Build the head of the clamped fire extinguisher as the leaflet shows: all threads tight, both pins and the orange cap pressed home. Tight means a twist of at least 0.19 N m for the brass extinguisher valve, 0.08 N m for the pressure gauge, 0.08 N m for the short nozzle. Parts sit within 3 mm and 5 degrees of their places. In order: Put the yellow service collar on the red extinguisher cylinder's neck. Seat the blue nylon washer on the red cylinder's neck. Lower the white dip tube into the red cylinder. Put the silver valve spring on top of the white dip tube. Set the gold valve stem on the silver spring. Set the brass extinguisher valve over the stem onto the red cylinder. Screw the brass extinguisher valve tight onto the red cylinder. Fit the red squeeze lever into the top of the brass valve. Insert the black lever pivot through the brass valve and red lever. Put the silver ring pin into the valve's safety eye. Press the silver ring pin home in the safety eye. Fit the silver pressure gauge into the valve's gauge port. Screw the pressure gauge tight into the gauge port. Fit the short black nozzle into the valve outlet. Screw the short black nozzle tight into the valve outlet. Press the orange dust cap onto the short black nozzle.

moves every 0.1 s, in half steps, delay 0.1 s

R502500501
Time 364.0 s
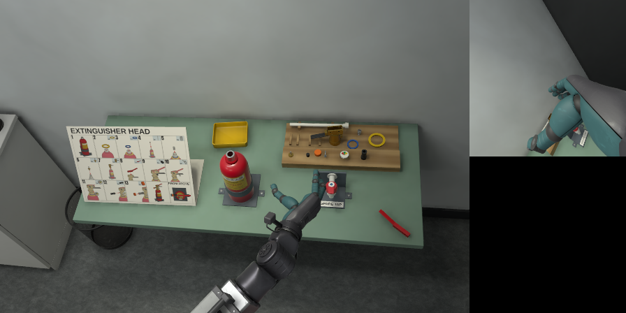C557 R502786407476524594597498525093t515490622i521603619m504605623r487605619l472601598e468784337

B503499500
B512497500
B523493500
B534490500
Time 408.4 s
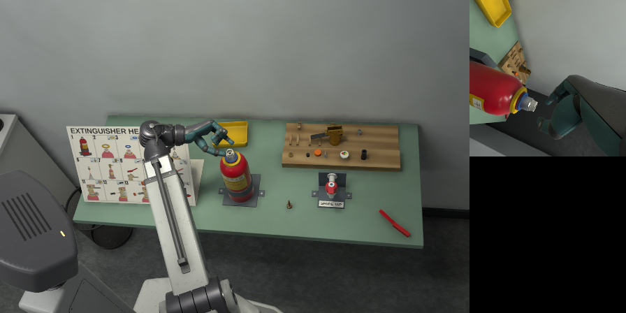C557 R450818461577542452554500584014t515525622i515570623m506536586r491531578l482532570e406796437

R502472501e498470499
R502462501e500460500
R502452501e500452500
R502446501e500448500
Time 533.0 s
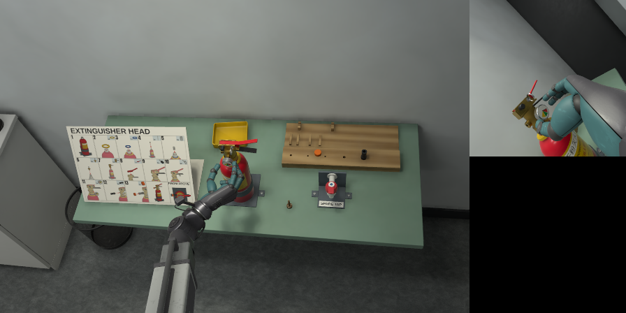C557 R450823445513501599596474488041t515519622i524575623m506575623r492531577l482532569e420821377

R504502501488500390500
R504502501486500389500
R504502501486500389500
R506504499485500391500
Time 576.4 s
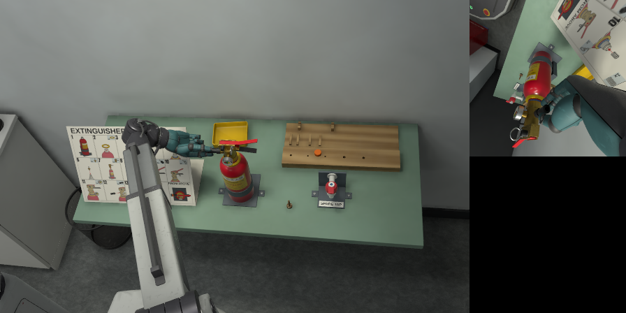C557 R436823462599500485505595530012t515534623i524560622m506560624r491531578l482532570e393791441

R503500500528500494500t502519492i498492498m500492495l501499496
R503500500556500491500t502514494i499494498m500493496r500499496l502499496
R503500500580500490500t502516494i499493498m500492497r500499496l502500496
R501502498595498487500t503517494i498491498m499491497r500499496l502500496
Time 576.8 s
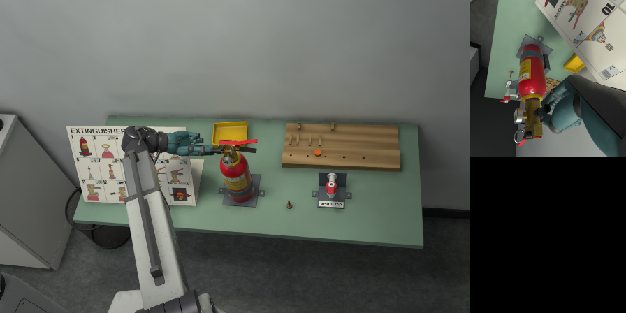C557 R436823462599499484510582556009t515536621i524560622m506559623r491530575l483531566e392792436

R500502500602498485500t503519493i498490498m499490496r500499496l501499496
R502502501603500483500t503519492m499489495r500499496l500499496
R502502501603500483500i498490497r500499496l500499496
R502502501603498483500t503520491r500499496l500500497
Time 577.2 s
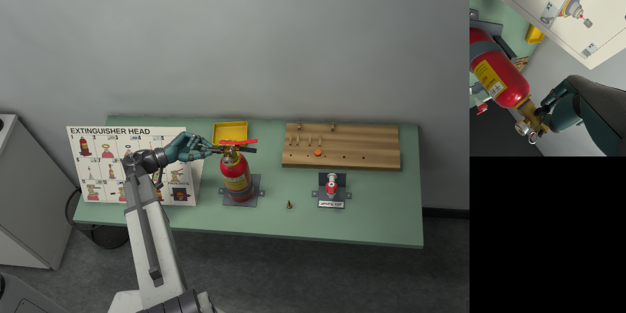C557 R436823461599500484516519597008t515536622i524559622m506558623r492529570l483530560e391804422

R502502501603498483500r500499496
R503502503601500483500r500500496l500501499
R503502503588500486500
R500502503571500488500
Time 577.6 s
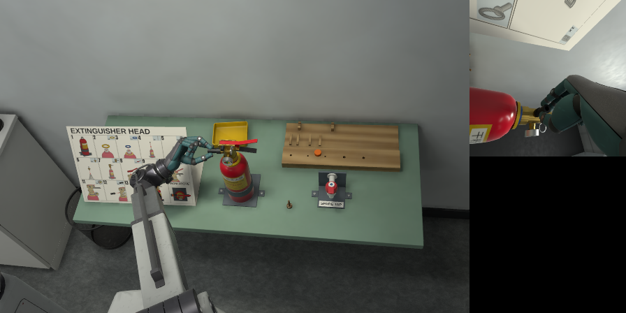C557 R436824461599500485513446583008t515536622i523559622m506558623r492528566l483531557e391822422

R500502503539500493500m500491496r500500497
R503502503513502497500
hold
hold
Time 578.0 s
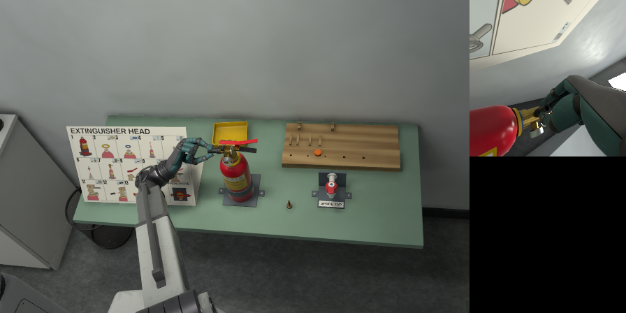C557 R436824461599499485510426566008t515536622i523559622m506558623r492528565l483531557e391830427

R500500503t503515494i499493498m500493497
Rt501505498i500497499m500498499r500500499l501500500
Rt500499500i500501500m500501500r500500501l501500500
Rr500500501l500500501
Ri499501500m500501500r500500499l500500501
R502500501496500502500t500500499i500501500r500500499
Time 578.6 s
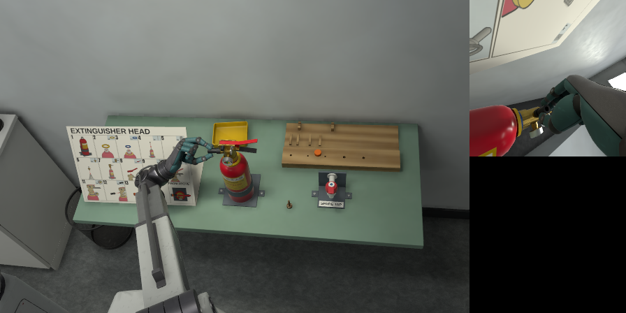C557 R436824462599499485510426567012t514534622i524561622m506560623r492528566l483531556e391830427

R500500500472498506500t500498499i500503500m500503499
R498500499444498509500t500493499i500507500m500508499r500500503l500500503
R498500499419498512500t501493500m500508499r500501506l500500505
R502498501403500515500t501496500m500504500l500501510
